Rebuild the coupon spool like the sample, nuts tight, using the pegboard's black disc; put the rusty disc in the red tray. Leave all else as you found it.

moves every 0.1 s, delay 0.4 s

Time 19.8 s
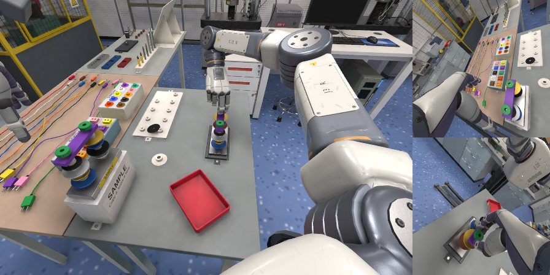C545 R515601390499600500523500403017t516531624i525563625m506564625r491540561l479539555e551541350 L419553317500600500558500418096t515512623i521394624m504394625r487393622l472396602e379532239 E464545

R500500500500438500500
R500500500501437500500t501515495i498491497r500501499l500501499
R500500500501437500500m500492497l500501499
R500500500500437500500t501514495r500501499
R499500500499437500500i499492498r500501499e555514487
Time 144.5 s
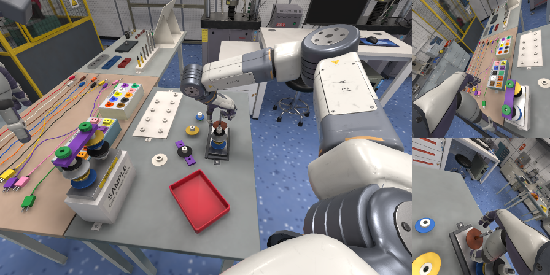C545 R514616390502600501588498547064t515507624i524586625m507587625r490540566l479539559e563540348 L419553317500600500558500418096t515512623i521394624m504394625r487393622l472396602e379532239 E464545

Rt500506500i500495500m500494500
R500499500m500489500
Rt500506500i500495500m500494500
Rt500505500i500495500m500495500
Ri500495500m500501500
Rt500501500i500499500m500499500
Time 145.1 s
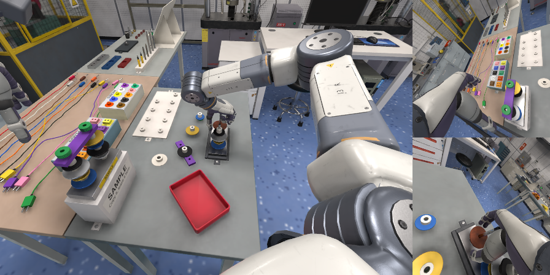C545 R514620390502600501588498547062t515508624i524585625m507586625r490540566l479539559e562542348 L419553317500600500558500418096t515512623i521394624m504394625r487393622l472396602e379533239 E464545

Rt501506500i499498500m500496499r500500499l500500499
Rt501512499i499496500m499493499r500500497l501500497
R500498500t501514498i499494499m499492498
R500496500t501515498i500492499m500491498r500500497l501501497
R500493500r500500497l501500498
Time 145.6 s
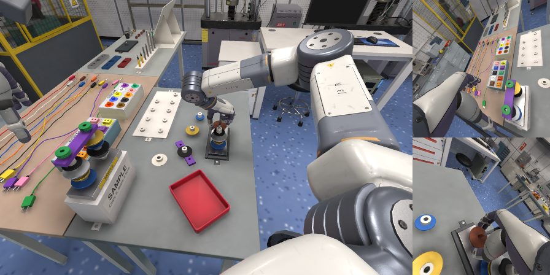C545 R514619390502600501588498547051t515513624i524579625m507580625r490540566l479539559e562542348 L419553317500600500558500418096t515512623i521394624m504394625r487393622l472396602e379533239 E464545

R500492499t500514498r500500497l500500498
R500493499r500500497l500500498
R500497500
Ri499493499r500501497l500501498
hold
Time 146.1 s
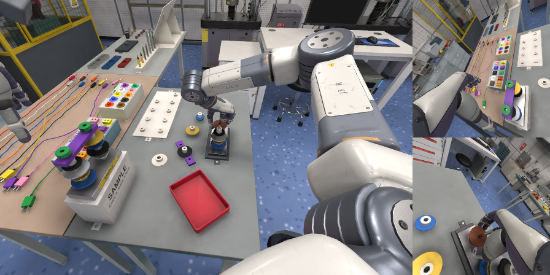C545 R514618390502600501588498547048t515515624i524578625m506578625r490540562l479540556e563541348 L419553317500600500558500418096t515512623i521394624m504394625r487393622l472396602e379532239 E464545

hold
R500497499r499501498l500501499
R501492499
R501484500
R500477500t501515498r500502499l500501499e503488497
R500470500
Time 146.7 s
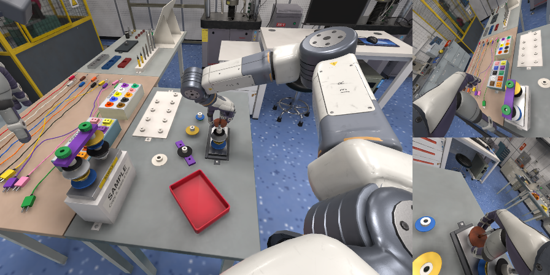C545 R514617390502600501588498547048t515515624i524578625m507578625r490541558l479540552e563541348 L419553317500600500558500418096t515512623i521394624m504394625r487393622l472396602e379532239 E464545

R500467500
R500465500
R500466499
R498469491500504500500
R495475481500508500500
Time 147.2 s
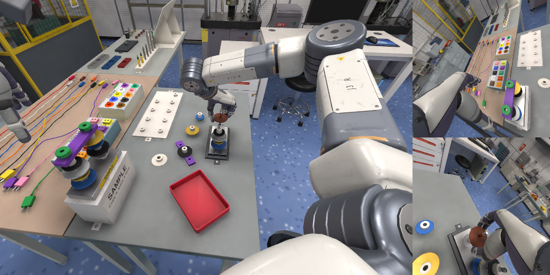C545 R514608389502600501588498547048t515515624i524578625m507578625r490543556l478542551e564537347 L419553317500600500558500418096t515512623i521394624m504394625r487393622l472396602e379532239 E464545

R490487465500512500500
R487499453500513499500e487490500
R485509446500515499500e483487500
R485514444499516500500e480491501
R485519445499517500500e480500504
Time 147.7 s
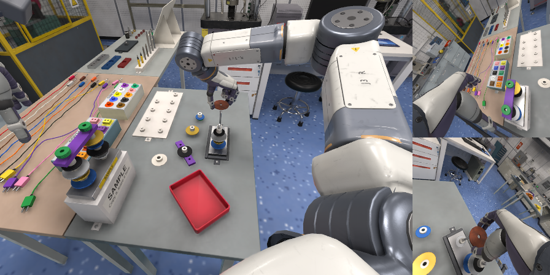C545 R514593386501600501590498543048t515515624i524578625m507578625r490543556l478542551e566531345 L419553317500600500558500418096t515512623i521394624m504394625r487393622l472396602e379532239 E464545

R485521445499517500500e476498503
R485523446499518500500e473494502
R485523446499518500500e472497502
R486524447499517500500e472503503
R486525446499517500500
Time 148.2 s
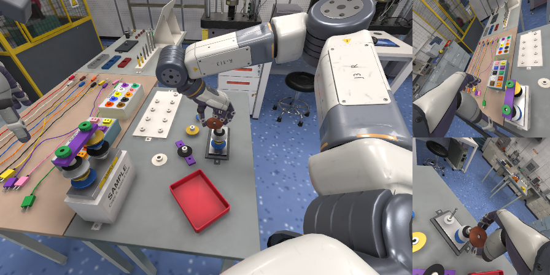C544 R507596362502600501598498520048t515515624i524578625m507578625r490543556l478542551e558528346 L419553317500600500558500418096t515512623i521394624m504394625r487393622l472396602e379532239 E464545

R486526448499516501500
R486525450499515501500e473518504
R488522458499513500500e478518504
R491517467499512500500e484516503
R495509482
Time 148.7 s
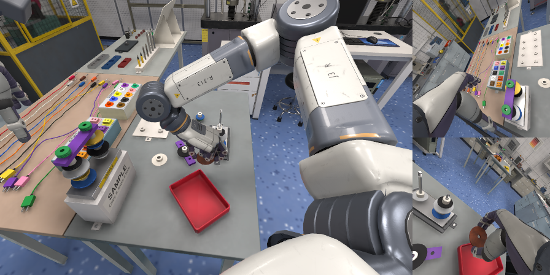C544 R501606339502600501600498495048t515515624i524578625m507578625r490543556l478542551e545528347 L419553317500600500558500418096t515512623i521394624m504394625r487393622l472396602e379532239 E464545

R498504492
hold
hold
hold
R500509501
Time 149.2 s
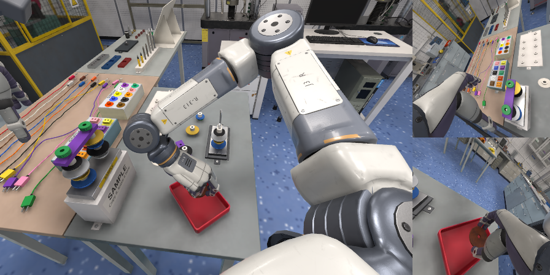C545 R495616318502600500596498472048t515515624i524578625m507578625r490543556l478542551e536534348 L419553317500600500558500418096t515512623i521394624m504394625r487393622l472396602e379532239 E464545

R500519501
R501527501
R500528500
R500524500
R500517500
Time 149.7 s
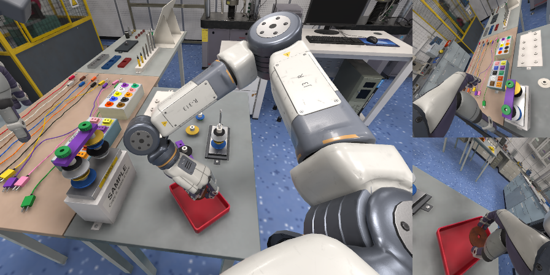C544 R495618318502600499596498472048t515515624i524578625m507578625r490543556l478542551e535535348 L419553317500600500558500418096t515512623i521394624m504394625r487393622l472396602e379532239 E464545

R500509500
hold
hold
R500500500
hold
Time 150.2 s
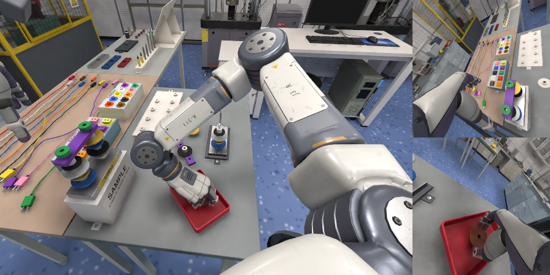C545 R495629318502600499596498472048t515515624i524578625m507578625r490543556l478542551e532542349 L419553317500600500558500418096t515512623i521394624m504394625r487393622l472396602e379532239 E464545

Rt501507500i499496500m500496500
R500500500500501500500t501500500i500499500m500499500
Rt500498500i500502500m500502500
Rt500496500i500504500m500504500
Ri500504500
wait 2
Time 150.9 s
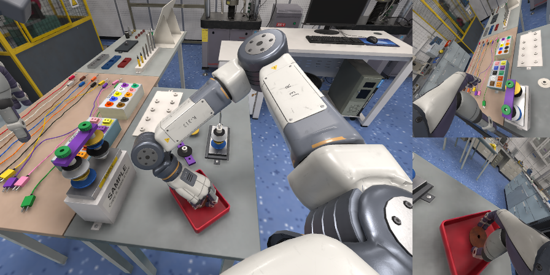C544 R495630318502600499596498471050t515513625i524578625m507579625r490543556l478542551e532542349 L419553317500600500558500418096t515512623i521394624m504394625r487393622l472396602e379532239 E464545

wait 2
R500499500
R500495500
R500486500r500499501l500499501
R500478500r500499502l501498504
R500473500m500501500r500498506l500499503
R498476507500496500500r500499504l501498505
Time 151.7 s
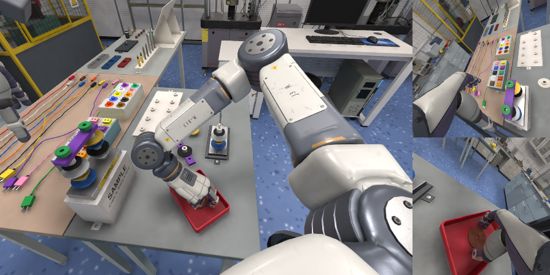C545 R495630318502600499596498471057t515510625i524582625m507582625r490543556l478542551e532542349 L419553317500600500558500418096t515512623i521394624m504394625r487393622l472396602e379532239 E464545

R495483518500489500500r500497504l500500503e499486497
R490491534500482500500r500498503l500500503
R486497548500477500500r500499503l500500502
R483501556500475500500
R482504561501473500500r500500502
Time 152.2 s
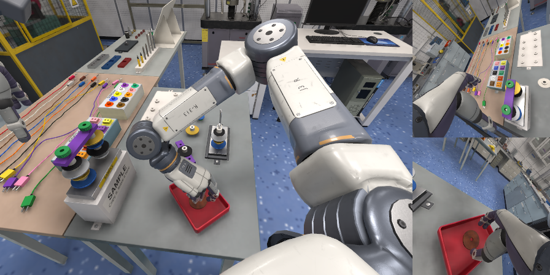C544 R495620319502600499596498472058t515510625i524582625m507583625r490541561l478540555e535537349 L419553317500600500558500418096t515512623i521394624m504394625r487393622l472396602e379532239 E464545

R482505561501472500500r500501502l501500501e492500499
R483506560501473500500e492500499
R484506555501475500500
R487506545501477500500l500499501
R491505530501483500500
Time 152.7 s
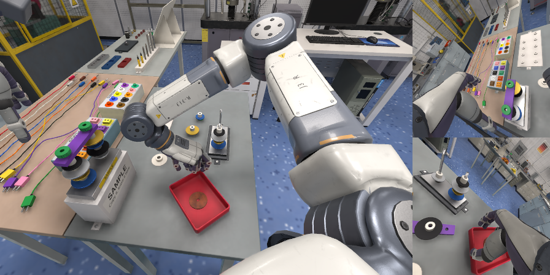C545 R488618341502600499600498508058t515510625i524582625m507583625r490539564l478540558e533535348 L419553317500600500558500418096t515512623i521394624m504394625r487393622l472396602e379532239 E464545

R495502515501491500500
hold
hold
hold
R501511500500500501500t500497500i500504500m500503500
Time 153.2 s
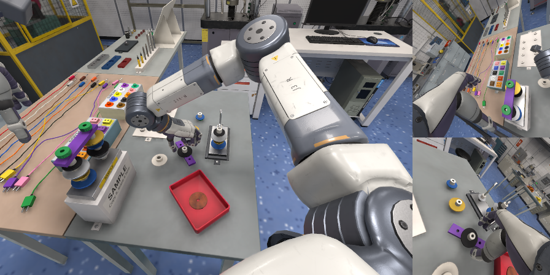C545 R482621363502600500590498544058t515510625i524582625m507583625r490540566l479539559e530536348 L419553317500600500558500418096t515512623i521394624m504394625r487393622l472396602e379532239 E464545

R501522500
R501526500
R500521500
R500512500
hold
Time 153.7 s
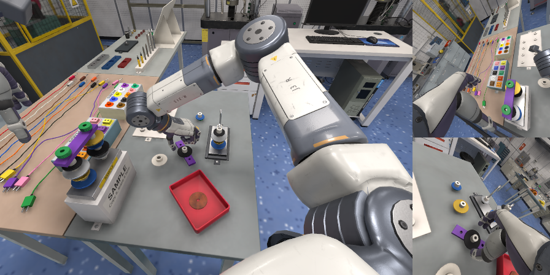C544 R481622366502600501588498548059t515510625i524583625m507584625r490540566l479539560e530537348 L419553317500600500558500418096t515512623i521394624m504394625r487393622l472396602e379533239 E464545

hold
hold
Rt500510500i500495500m500495500
R499499500
Rt500504500i500495500m500495500
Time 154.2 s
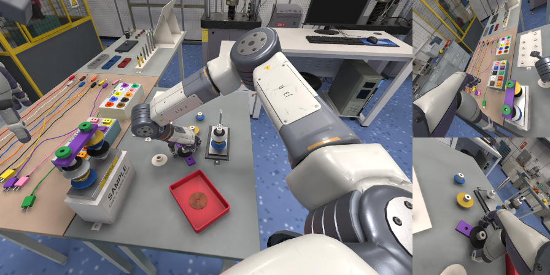C545 R481631366501600501588498548064t515507625i524586625m507586625r490540566l479539560e529542349 L419553317500600500558500418096t515512623i521394624m504394625r487393622l472396602e379533239 E464545

Rt500503500i500495500m500495500
R500500500t500499500i500499500m500499500
Rt500505499i499498500m500498499r500500499l500500499
Rt501511499i499496500m500496499r500500497l501500497
Rt501515498i499494500m500494499
R500498500t501513498r500500497l501501497
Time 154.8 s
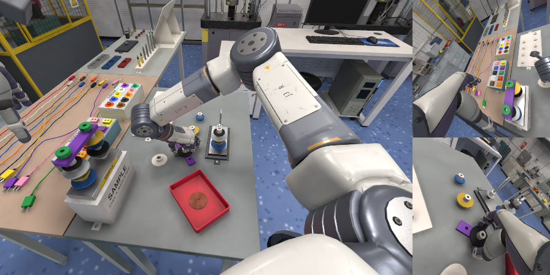C545 R481630366501600501588498548051t515514625i524580625m507581626r490540566l479539560e528542349 L419553317500600500558500418096t515512623i521394624m504394625r487393622l472396602e379533239 E464545

R500494500t501514498i499492499m499491499r500500497l501500497
R500483500i499491499r500500497l500500498
R501474500m500491498r500500497l500500498
R507468504t500514498r500500497l500500498
R514468510
R522465517t500514498i500493499m500493499r500501498l500501498
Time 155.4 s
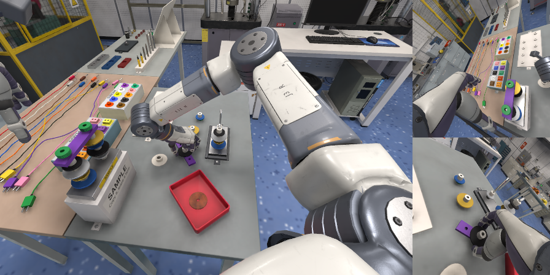C545 R481630365501600501588498548048t515517624i524580626m506580625r490540562l479539556e529541349 L419553317500600500558500418096t515512623i521394624m504394625r487393622l472396602e379533239 E464545

R528463521t500513498i500494499e533477496
R533460524m500494499
R534461524t500512498r499501499l500501499
R535461525i499495499
R534462525r500501499l500501499
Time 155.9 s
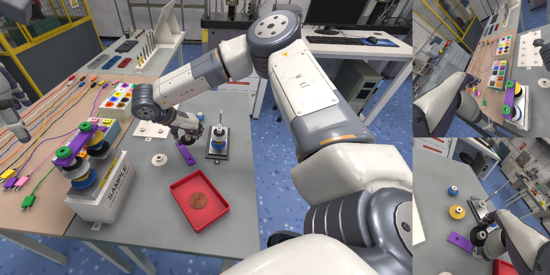C545 R486616369501600501588498548048t515516625i524578626m506579625r491540558l479540553e537534348 L419553317500600500558500418096t515512623i521394624m504394625r487393622l472396602e379533239 E464545

R535462526t501512498r500502499
R533464525t501513498i499494499m500493498
R528471520t501514498i499493500
R521478515t502515498m500492498
R512488509
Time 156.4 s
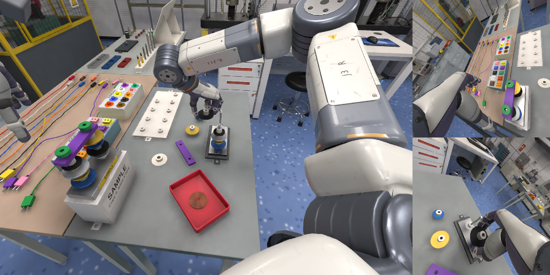C545 R502596381501600501588499548048t514516624i524578625m506579626r490541557l478541551e555525345 L419553317500600500558500418096t515512623i521394624m504394625r487393622l472396602e379532239 E464545

hold
R500499500t501514498
hold
hold
R499509500
